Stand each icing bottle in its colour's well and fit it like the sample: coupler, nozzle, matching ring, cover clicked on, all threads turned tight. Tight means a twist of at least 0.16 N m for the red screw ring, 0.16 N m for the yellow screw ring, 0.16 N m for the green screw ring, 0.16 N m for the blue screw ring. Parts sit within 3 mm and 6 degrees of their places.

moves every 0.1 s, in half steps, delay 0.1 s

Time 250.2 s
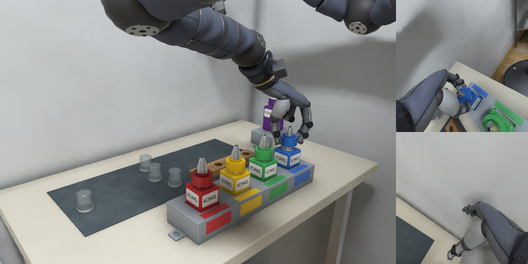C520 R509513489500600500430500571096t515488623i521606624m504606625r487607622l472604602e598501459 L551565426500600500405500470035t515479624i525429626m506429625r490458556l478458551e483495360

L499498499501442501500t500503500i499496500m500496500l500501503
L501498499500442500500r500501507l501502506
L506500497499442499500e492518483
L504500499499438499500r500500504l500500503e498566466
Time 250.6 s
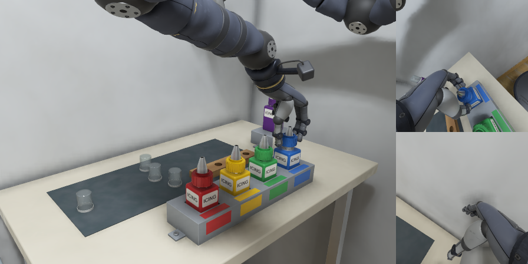C520 R509514489500600500430500571096t515488623i521606624m504606625r487607622l472604602e598501459 L551565426499600500424500435044t515482624i524424625m506424626r490460561l478460555e480489358

L500500500500424500500r500500502l500500502e513600458
L499500501501408501500r500500502
L499500501501396501500
L500498503501394501500l500500501
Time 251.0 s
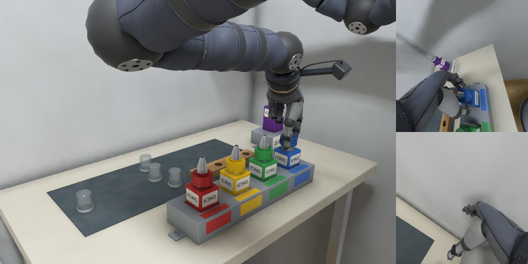C520 R509514489500600500430500571096t515488623i521606624m504606625r487607622l472604602e598501459 L551565425500600499470500405044t515483624i524424625m506424626r490460565l479460558e482507351

L501500504501394501500e578564525
L503500503499392501500e586548540
L501500501499392501500e592534545
L501500499500400503500
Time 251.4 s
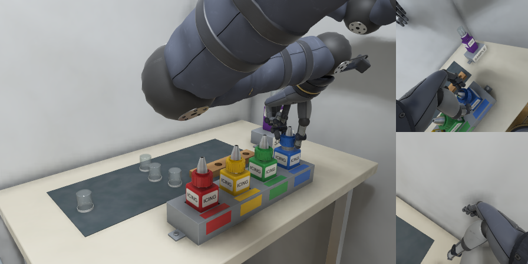C520 R509513489500600500430500571096t515488623i521606624m504606625r487607622l472604602e598501459 L551565426501600500548500412044t515483624i524424625m506424626r490460566l478460559e498521355

L501500499500438503500
L501500499499478501500
hold
L499500499499500501500
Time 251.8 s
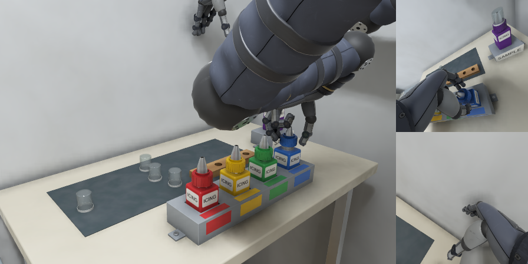C520 R510513489500600500430500571096t515488623i521606624m504606625r487607622l472604602e598501459 L552565426500600501583500444044t515483624i524424625m506424626r490460566l478460559e511525360

hold
Lt500496500i500504500m500505500
L501500499500502500500t500495500i500505500
L500500500500504500500i500505500m500505500
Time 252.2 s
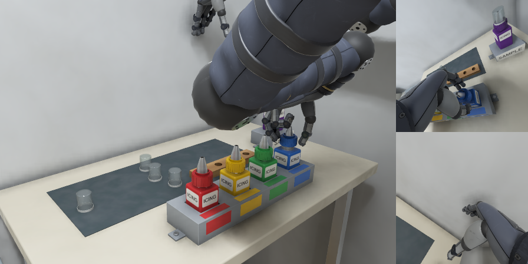C520 R509514489500600500430500571096t515488623i521606624m504606625r487607622l472604602e598501459 L551565426500600500583500444043t515482624i524424625m506424626r490460566l478460559e511525360

Lt500496500i500505500m500505500
Lt500496500i500505500m500505500
L501500499500504500500t499501500i500505500m500503500
L501500499500510500500t500497499i500502499m500502499
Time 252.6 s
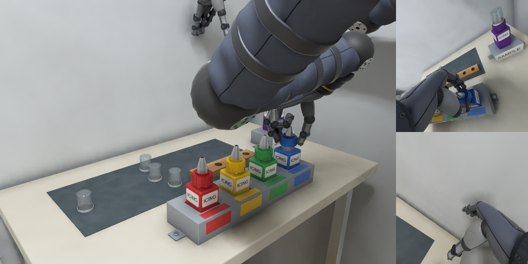C520 R509514489500600500430500571096t515488623i521606624m504606625r487607622l472604602e598501459 L551565426500600500582500443033t516478625i524430626m506430626r490460566l478460559e511525360

L501502499500520500500t500490498i499504499m500505498r500500499l501500499
L501502499500528500500t501482496i499507498m500508497r500500497l501500497e468486495
L501500499500534500500t501480495i499509498m500509497
L499500499499534499500i499510498m500510497r500500497
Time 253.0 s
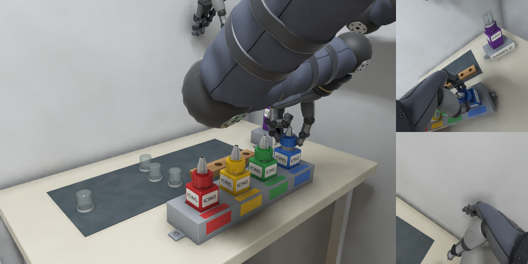C520 R509514489500600500430500571096t515488623i521606624m504606625r487607622l472604602e598501459 L552565426499600500573501432031t516477624i524431625m506431625r490460565l479460558e506523359

L499500499499534499500r500500497l500500498
L500500500500538500500l500500498
L500500500500562500500r500500497l500500498
L500500497500588500500r500500497l500499498e426452474
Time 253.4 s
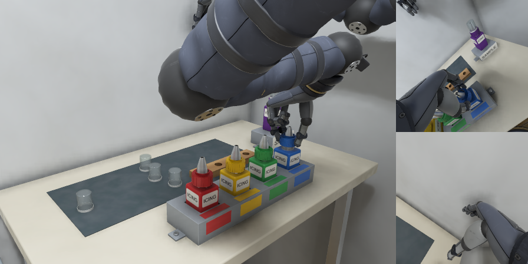C520 R509514489500600500430500571096t515488623i521606624m504606625r487607622l472604602e598501459 L551565426500600500553500415030t516476624i524432625m506431625r490460561l479460555e499520356

L499502499500600500500
L499502499499600499500r500499498l500499498
L500502497499598499500e448424497
L500502497499594499500
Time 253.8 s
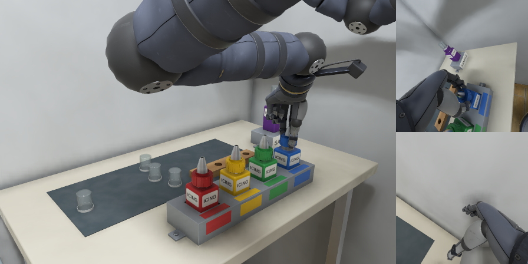C520 R509514489500600500430500571096t515488623i521606624m504606625r487607622l472604602e598501459 L551565426499600500485500401030t516476624i524432626m506431625r490460558l479459553e485509352

L499502499499584499500t500482496r499499499l500499498
L497500500500570497500
L499500501500546497500
L499500501500528500500t500482495r500499499
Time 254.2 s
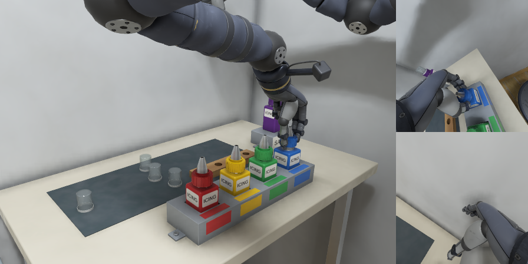C520 R509514489500600500430500571096t515488623i521606624m504606625r487607622l472604602e598501459 L551565426500600500430500429030t516476624i524432626m506431625r490459557l478458551e479492356

L497500500500520500500
L500500500500520500500
L500500500500520500500
L500502500500522500500
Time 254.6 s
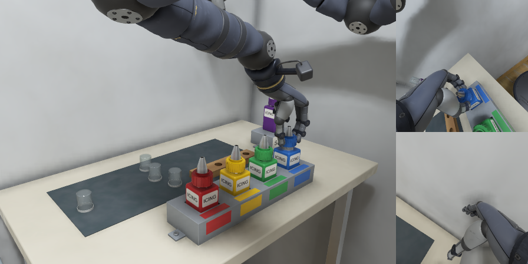C520 R509513489500600500430500571096t515488623i521606624m504606625r487607622l472604602e598501459 L551565426500600501418500443030t516476624i524432626m506431626r490458556l478458551e480491358

L499502501499540501500
L499502501499556501500
L499500501500542500500
hold
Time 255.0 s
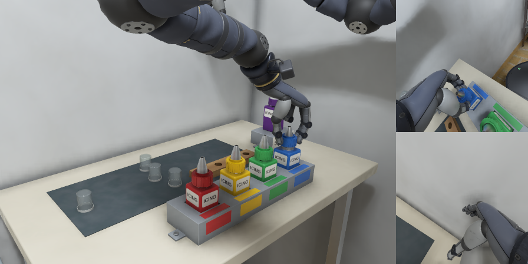C520 R509513489500600500430500571096t515488623i521606624m504606625r487607622l472604602e598501459 L551565426500600500405500468030t516476624i524432626m506431626r490458556l478458551e483495360

hold
hold
Lt500486497i499507498m500507498r500499500
L500500500500496500500t500495499i500502499m500503499
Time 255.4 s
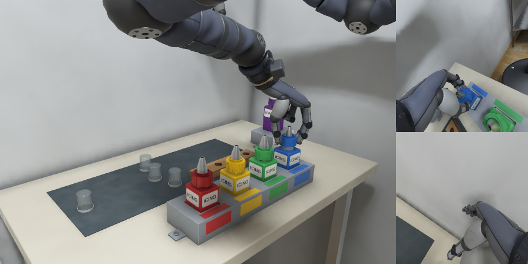C520 R509513489500600500430500571096t515488623i521606624m504606625r487607622l472604602e598501459 L551565426500600500403500475030t516476624i524432626m506431626r490458556l478458551e484496360

L500500500500494500500t500501500i500499500m500499500r500501500e496492498
L500500500500488500500t500502500i500498500m500498500r500501500e493488498
L500500500500468500500t500503500i500497500m500497500
L499500499500448500500t500504500i500496500m500496500
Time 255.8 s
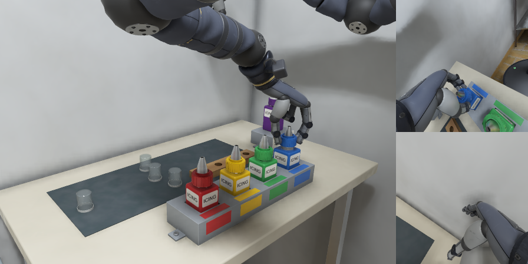C520 R509514489500600500430500571096t515488623i521606624m504606625r487607622l472604602e598501459 L551565426500600500405500470034t516478624i524430625m507430626r490458556l478458550e483494360

L500500497500442500500t500504500i500494500m500494500r500500503l500502503
L503500497500444500500m500496500r500501504l500501503e488488490
L504500499500442500500r500501507l501502506e494528479
L503500500500436500500l501501503e498560469
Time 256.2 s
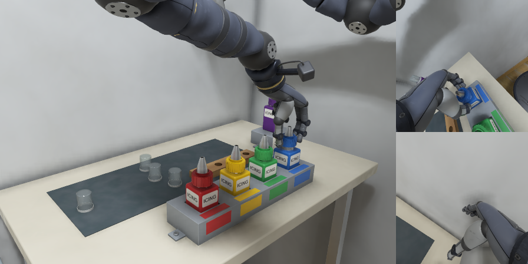C520 R509513489500600500430500571096t515488623i521606624m504606625r487607622l472604602e598501459 L551565426500600500424500435043t516482624i524425625m507424626r490459559l478460553e480490358

L500500500500422500500t499500500r500501504l500500502e513594461
L499500501500408500500r500500502l500500502
L497500503501398501500r500500502
L500498503501394501500r500500502
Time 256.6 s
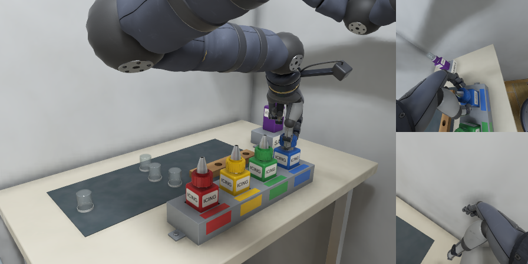C520 R509514489500600500430500571096t515488623i521606624m504606625r487607622l472604602e598501459 L551566425500600499471499404044t515483624i524424625m507423626r490460564l478460556e482507351

L503498503501392501500l500500502e580566524
L503500503500394503500
L501502501499394501500e596540541
L501502499499400501500e589524542
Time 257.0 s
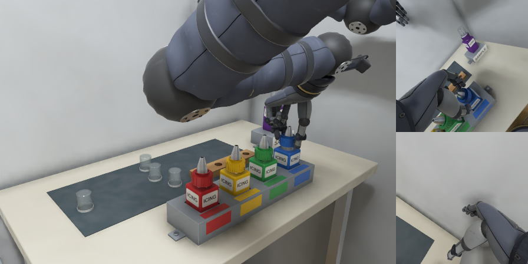C520 R509513489500600500430500571096t515488623i521606624m504606625r487607622l472604602e598501459 L551565426500600501548500412044t515483624i524424625m507423626r490460566l478460559e499522354

L501500499499438501500
L501500499499478501500
hold
hold
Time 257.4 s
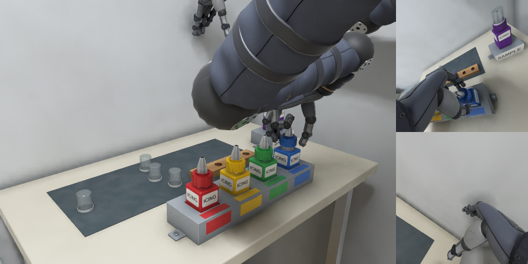C520 R509514489500600500430500571096t515488623i521606624m504606625r487607622l472604602e598501459 L552565426500600501583500444044t515483624i524424625m507423626r490460566l478460559e511525360

hold
L501500499499502501500t500496500i500504500m500505499
L501500499499504501500t500495500i500505500m500506499
Lt500495500i500505500
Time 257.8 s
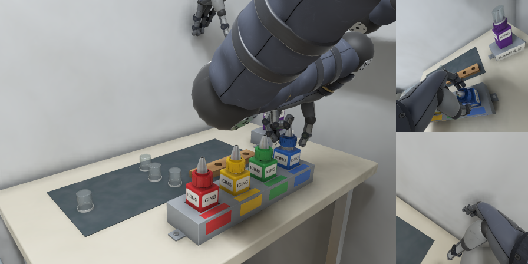C520 R509514489500600500430500571096t515488623i521606624m504606625r487607622l472604602e598501459 L551565426500600500583500444043t515482624i524424625m507424626r490460566l478460559e511525360

L500500500500502500500t500496500i500505500m499500500
L500500500500504500500t500496500i500505500m500499500
L500500500500514500500t500496500i500505500
L500500500500548500500t500497500i499502500m500502500
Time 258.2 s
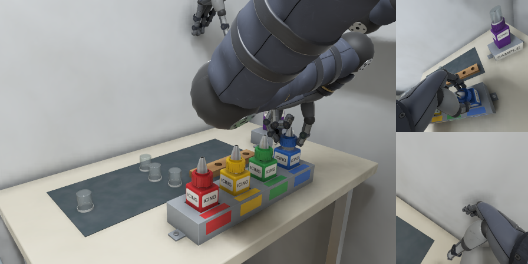C520 R509514489500600500430500571096t515488623i521606624m504606625r487607622l472604602e598501459 L551565426500600500581500442034t515477625i524430626m506427625r490460566l478460559e510525360

L499500499500582500500t501492498i499505499m500505499r500500498l501500499e419466475
L497500497501598499500t501486496i499508498m500507498r500500497l501500497
L497500497500602497500t501482495i499510497m500508498
L499500499499604499500t500483495r500500497e420440473
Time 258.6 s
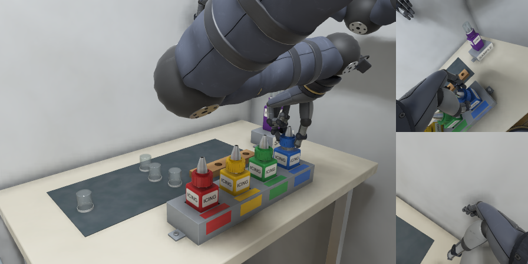C520 R509513489500600500430500571096t515488623i521606624m504606625r487607622l472604602e598501459 L552566426499600500542500409031t516476624i524431626m506429625r490460564l479460558e496519355

L499500499500602500500t499482495i498510497m500509497r500500497l500500498
L499500499500600500500m500509498l501499498e446420498
L497500500499596499500r500500497l501499498
L496500501500584497500l500499498
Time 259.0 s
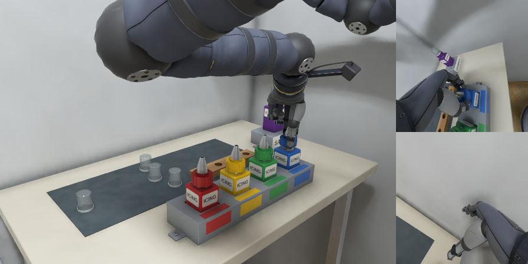C520 R509513489500600500430500571096t515488623i521606624m504606625r487607622l472604602e598501459 L552566425499600500467499406030t516475624i524432625m506430625r490460561l479460555e482505352

L496500501500570497500i499510498r500499497l500500498
L497498503501562499500
L497500503500560500500r500499498l500499498
L499500501500564500500
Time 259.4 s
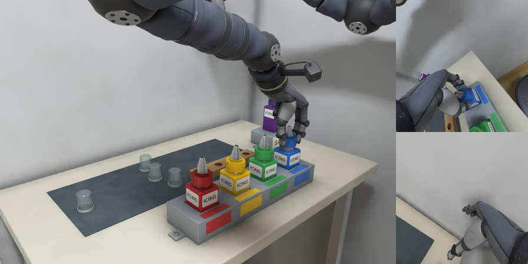C520 R509514489500600500430500571096t515488623i521606624m504606625r487607622l472604602e598501459 L551566426500600500422500438029t516475624i524432625m506430625r490459558l479459553e480491358

L500500500499564499500
L501500501499542499500r499499499
L501500501500516500500
hold
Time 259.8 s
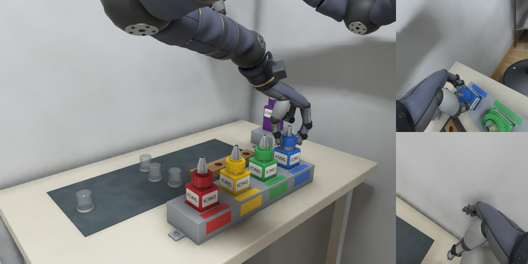C520 R509514489500600500430500571096t515488623i521606624m504606625r487607622l472604602e598501459 L551566426500600500403500474029t516475624i524432626m506430625r490459557l478458551e484495360

hold
Lt499491498i499505499m500505499
L500500500500496500500t501500500i500501500m500501500
L500500500500494500500t500502500i500498500m500499500
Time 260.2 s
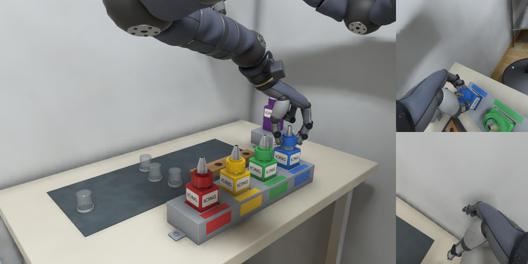C520 R509513489500600500430500571096t515488623i521606624m504606625r487607622l472604602e598501459 L551566426500600500403500475030t515476624i524432626m506429626r490458556l478458551e484495361

L500500500500488500500t500502500i500497500m500497500
L500500500500468500500t500503500i500496500m500496500
L499500499500448500500t500505500i500493500m500494500r500500502l500501501
L500500500500442500500m500497500r501503503l500500503
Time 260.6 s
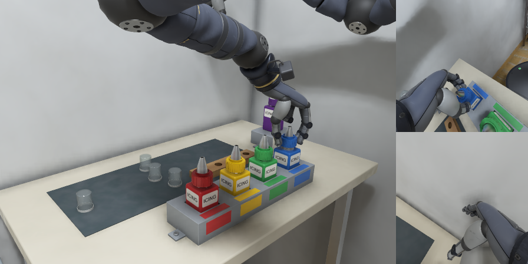C520 R509514489500600500430500571096t515488623i521606624m504606625r487607622l472604602e598501459 L551566426500600500409500458037t516479624i524428626m507426626r490458556l478458551e482493359

L501500499500444500500t499503500r500501506l501502505
L503500497500444500500i499499500r500501504l500501503e492518483
L504500499500438500500r500500503l501503504e498566466
L501500499500422500500r500500502e514604457
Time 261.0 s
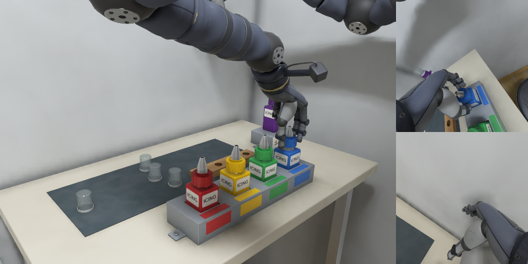C520 R509514489500600500430500571096t515488623i521606624m504606625r487607622l472604602e598501459 L552566425499600500435500424045t515483624i524423626m507424626r490460562l478460556e480491357

L499498501500408500500r500500502l501501503
L497500503501398501500r500500502
L500500503501394501500r500500502
L503500503501392501500r500500502l500499501e578564525
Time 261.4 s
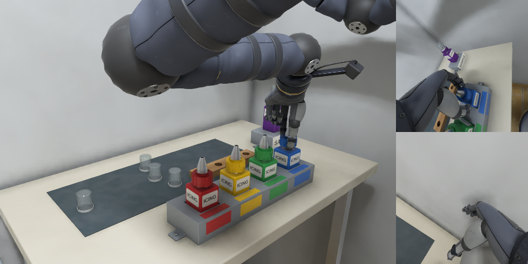C520 R509513489500600500430500571096t515488623i521606624m504606625r487607622l472604602e598501459 L551566426500600500499500400045t515483624i523423626m507424626r490460564l479462559e485511351

L503500503500392503500
L501500501499392501500e596542541
L501500499499400501500e589526542
L501500499499438501500
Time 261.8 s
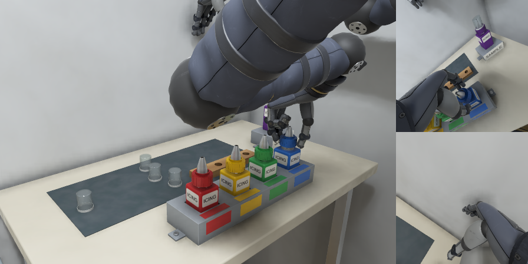C520 R509514489500600500430500571096t515488623i521606624m504606625r487607622l472604602e598501459 L551566426501600500571500430045t515483624i523423626m507424626r490460566l479461560e503524357

L501500499499478501500
L499500499499496501500
hold
Lt500496500i500505500m500505500
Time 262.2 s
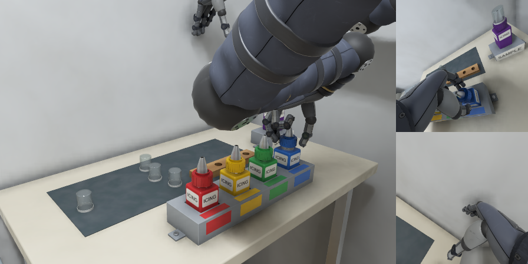C520 R509514489500600500430500571096t515488623i521606624m504606625r487607622l472604602e598501459 L551566426500600500583500444045t515483624i523423626m507424626r490460566l479461560e511525360

L501500499500502500500t500495500i500506500m500506500
L500500500500504500500i500506500m500506500
Lt500496500i500506500m500503500
Lt500496500i500506499m500500499
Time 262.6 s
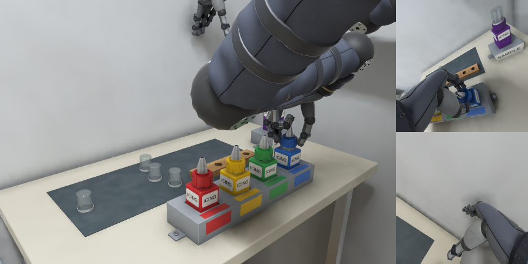C520 R509514489500600500430500571096t515488623i521606624m504606625r487607622l472604602e598501459 L551566426500600500582500443035t515479624i523429626m506429626r490460566l479461560e510525360

L501500499500504500500t500501500i500504499
L501500499500514500500t500494499i500504499m500505499r500500499l500500499
L500502500500548500500t501486497i499506498m500508498r500500497l500500497
L499502499500582500500t502480495i499509498m499510497e422466475
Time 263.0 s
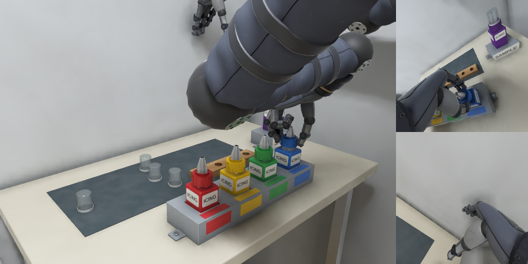C520 R509514489500600500430500571096t515488623i521606624m504606625r487607622l472604602e598501459 L552566426500600500576500435032t515478624i524432625m506431625r490460565l479461559e509525359

L499500499500598500500r500500497
L499500499500598500500i499510498m500509497r500500497l501499498
L500500497500574500500t500482496l501499498e438458478
L499500499500548500500r500500497l501499498
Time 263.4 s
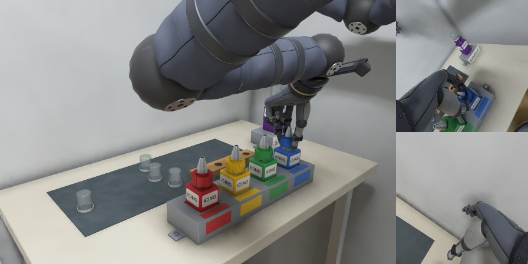C520 R509514489500600500430500571096t515488623i521606624m504606625r487607622l472604602e598501459 L551566426499600500518500402030t516476624i524432625m506431625r490460562l479460556e492517354

L500500500499536499500r500500497l500500498
L500500500500534497500
L499500499501534499500r500499497l500500498
L499500499500538500500
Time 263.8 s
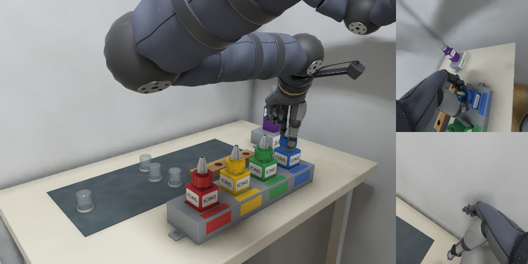C520 R509514489500600500430500571096t515488623i521606624m504606625r487607622l472604602e598501459 L551566426500600500489500401030t515476624i524432626m507431625r490460559l479460554e485511352

L500502497499560501500e474446508
L500502497497580500500r499499499l500499499
L497502500499580499500
L497502500500570497500
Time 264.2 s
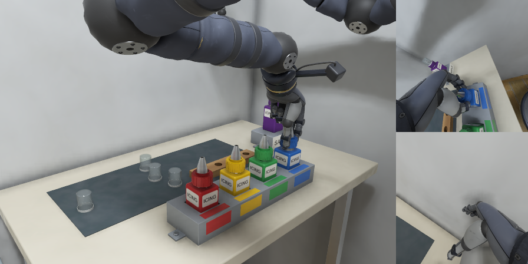C520 R509514489500600500430500571096t515488623i521606624m504606625r487607622l472604602e598501459 L552566426499600500444499417030t515476624i524432626m507431625r490459557l479459552e480500353

L497500500501562499500m499510497r500498499l500499499
L497500500500560500500
L497502500499564501500
L500502500499564501500
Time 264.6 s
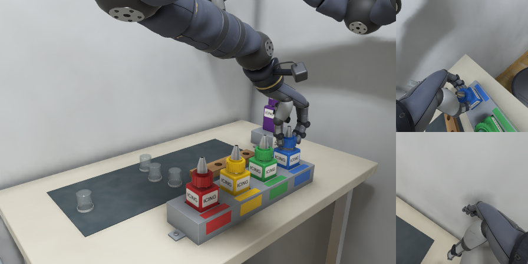C520 R509513489500600500430500571096t515488623i521606624m504606625r487607622l472604602e598501459 L551566426500600501412500452030t516476624i524432626m506431625r490457556l478458551e481490358

L500502500499542499500
L500500500499516499500
L499500499500504500500
hold
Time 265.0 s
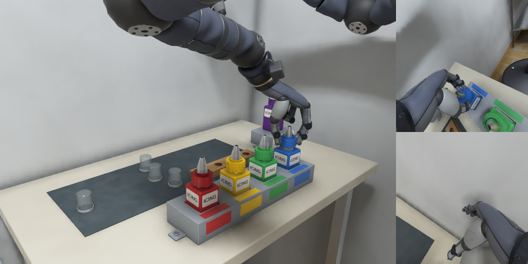C520 R509514489500600500430500571096t515488623i521606624m504606625r487607622l472604602e598501459 L551566426500600500403500475030t516477624i524432626m506431625r490457556l478458551e484495361

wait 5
L497502500
hold
L499500499
Lt499482495
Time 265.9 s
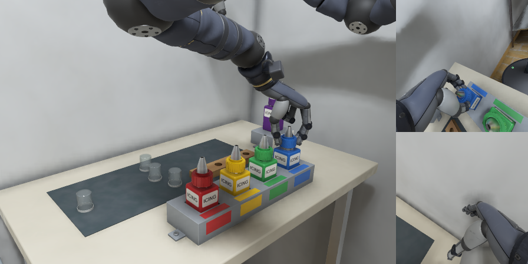C520 R509513489500600500430500571096t515488623i521606624m504606625r487607622l472604602e598501459 L551566426500600500403500475030t516476624i524432626m506431625r490457556l478458551e484495360

Lt499491498i499505499m500505499
L499502499500498500500t501500500i500500501m500501500
L497502500500494500500t500501500i500498500m500499500
L497500500500492500500t500503500i500497500m500497500
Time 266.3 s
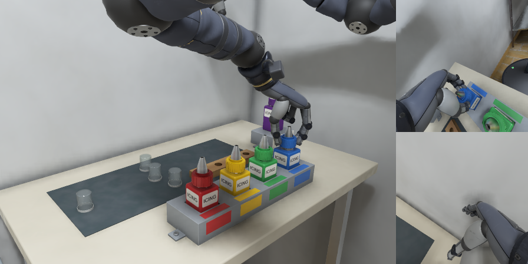C520 R509514489500600500430500571096t515488623i521606624m504606625r487607622l472604602e598501459 L551566426500600500403500475031t515477624i524431626m506431625r490457556l478458551e484495360

L500500500500480500500t500503500i500496499m500496500
L500502500501458501500t500506500i500493500m500494500r500501502l500501501
L500500500501444501500t500504500m500495500r500503503l501502505
L501498499500444500500t500502500i500497500m500497500r500502506l500502503
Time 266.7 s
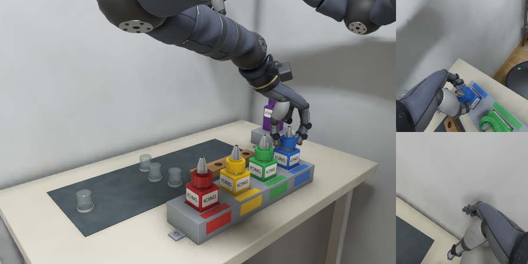C520 R509514489500600500430500571096t515488623i521606624m504606625r487607622l472604602e598501459 L551566426500600500409500458040t515481624i524427626m506426625r490457556l478458551e482493359

L504498499499444499500r500501504l501502505e490496490
L504500499499440499500l500501504e494538476
L503500500500430500500r500500502l501501504e504586461
L500498500501416501500r500500502e521606458
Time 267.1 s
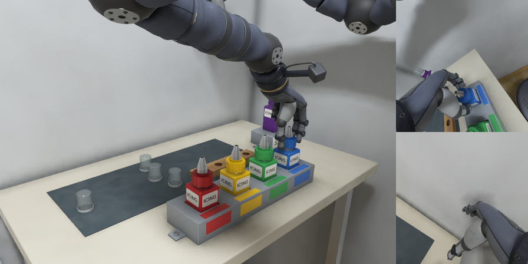C520 R509514489500600500430500571096t515488623i521606624m504606625r487607622l472604602e598501459 L551566425500600499435500424045t515483624i524424626m506423625r490459561l478461557e479493356

L499498501501402501500r500500502l501500502
L500500503501396501500r500500502l500500501
L501500504501392501500r500500502e572572518
L501500504501392501500r500500502
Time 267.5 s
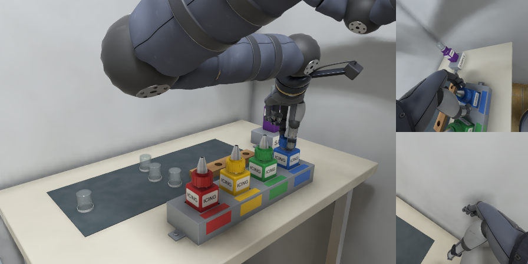C520 R509513489500600500430500571096t515488623i521606624m504606625r487607622l472604602e598501459 L551566425500600500499500400045t515483624i524424626m506423625r490460564l479461559e487514350

L501500501500392503500e592550537
L501500499499392501500e595532545
L501500499499416501500
L501500499499460501500
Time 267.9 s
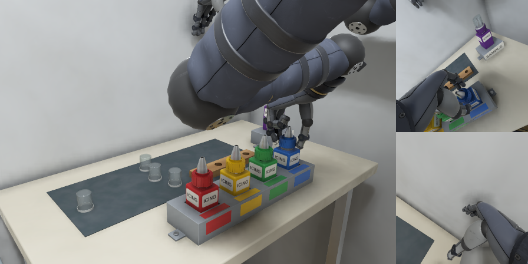C520 R509514489500600500430500571096t515488623i521606624m504606625r487607622l472604602e598501459 L551566426501600501572500430045t515483624i524424626m506423625r490460566l478461560e506524357

L501500499499490501500
hold
L499500499
Lt500495500i500506500m500505500
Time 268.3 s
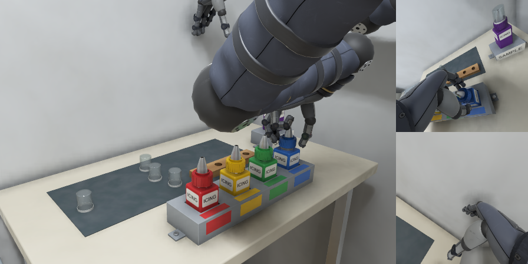C520 R509513489500600500430500571096t515488623i521606624m504606625r487607622l472604602e598501459 L551566426500600500583500444045t515483624i524424626m506423625r490460566l478461560e511526359

L500500500499504501500
Lt500495500i500506500m500505500
L500500500500502500500t500496500i500506500m500505500
L500500500501502499500t499496500i500506500m500505500
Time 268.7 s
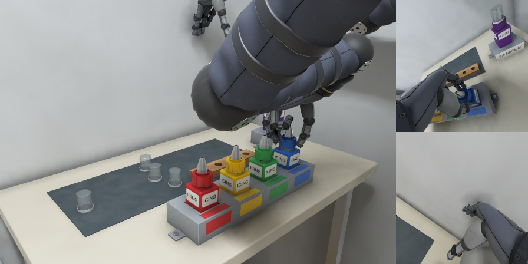C520 R509514489500600500430500571096t515488623i521606624m504606625r487607622l472604602e598501459 L551566426499600500582500443035t516479624i524429626m506428625r490460566l478461560e510525360

L500500500500506500500t499501500i500501500m500506500
L501500499500530500500t500495499i499503499m500502499
L501502499500568500500t501487497i499506498m500504498r500500498l501499498e433472481
L500502497499592499500t501485497i499507498r500500497
